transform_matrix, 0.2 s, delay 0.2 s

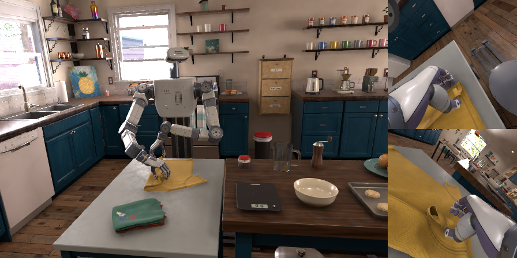R 594 2 832, -2 21 -98, -7 98 21, 41, tips 14 19 124, 21 75 125, 4 75 125, -13 75 122, -28 78 109. L 301 -87 833, -1 21 -98, -7 97 21, 42, tips 15 -19 124, 21 -75 125, 4 -75 125, -13 -76 122, -28 -77 109. Base. Camera 1918 366 1481, -96 -12 -27, -12 99 -4
right matrix: -0.997 -0.074 -0.017 0.594 -0.076 0.975 0.208 0.002 0.001 0.209 -0.978 0.832; gripper: 0.041; thumb: 0.014 0.019 0.124; index: 0.021 0.075 0.125; middle: 0.004 0.075 0.125; ring: -0.013 0.075 0.122; little: -0.028 0.078 0.109
left matrix: -0.997 -0.074 -0.014 0.301 -0.076 0.975 0.209 -0.087 -0.002 0.210 -0.978 0.833; gripper: 0.042; thumb: 0.015 -0.019 0.124; index: 0.021 -0.075 0.125; middle: 0.004 -0.075 0.125; ring: -0.013 -0.076 0.122; little: -0.028 -0.077 0.109
base: 0.000 0.000 0.000

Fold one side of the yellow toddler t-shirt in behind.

right matrix: -0.997 -0.075 -0.011 0.592 -0.076 0.973 0.219 -0.005 -0.005 0.219 -0.976 0.833; gripper: 0.042; thumb: 0.015 0.019 0.124
left matrix: -0.997 -0.074 -0.017 0.301 -0.076 0.975 0.207 -0.086 0.001 0.207 -0.978 0.833; thumb: 0.015 -0.018 0.124; middle: 0.004 -0.076 0.125; little: -0.028 -0.078 0.109
